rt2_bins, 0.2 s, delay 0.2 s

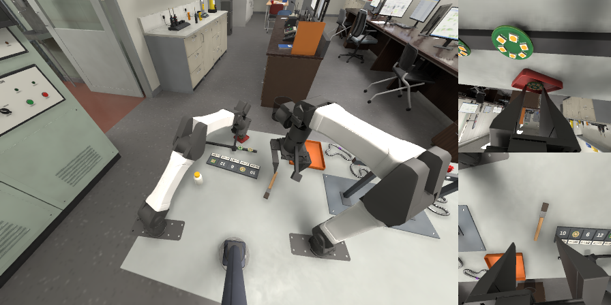R 258 -167 965, 5 2 -100, -3 100 1, 75. L 593 7 821, 60 -22 -77, 35 94 0, 29. Camera -82 8 1442, 65 7 -75, 10 -99 0

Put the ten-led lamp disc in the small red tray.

0 128 128 128 128 128 128 0 128 128 128 128 128 128 161
